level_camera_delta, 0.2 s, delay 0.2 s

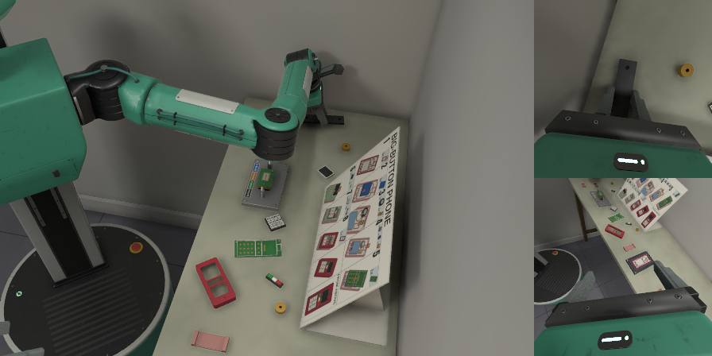R -399 829 366, 64 61 47, 75 -37 -55, 110. L 176 1103 1202, 37 93 -2, -5 0 -100, 32. Base. Camera 1126, 0 76 65, 100 0 0

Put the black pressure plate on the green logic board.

R500500500500500500500 L489470495500500500490 B500500500
